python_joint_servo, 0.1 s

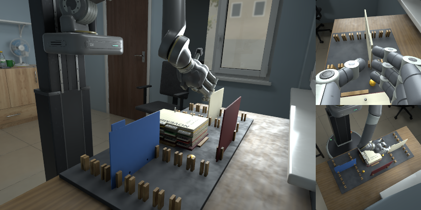R joints -28 56 -32 117 72 92 -96, 536 217 184, 8 81 -59, 99 -14 -5, 11, tips 0 -18 176, 30 16 178, 0 16 178, -30 16 178. Torso joints 888. Base. Camera 827 -574 342, -52 81 -27, 84 55 4
arm.servo_j([-0.485, 0.971, -0.561, 2.038, 1.252, 1.611, -1.671])
arm.gripper.move(0.011)
arm.move_thumb(0.000, -0.018, 0.176)
arm.move_index(0.030, 0.016, 0.178)
arm.move_middle(0.000, 0.016, 0.178)
arm.move_ring(-0.030, 0.016, 0.178)
torso.move(0.888)
base.move(0.000, 0.000, 0.000)

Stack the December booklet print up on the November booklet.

arm.servo_j([-0.547, 0.972, -0.573, 2.001, 1.289, 1.535, -1.673])
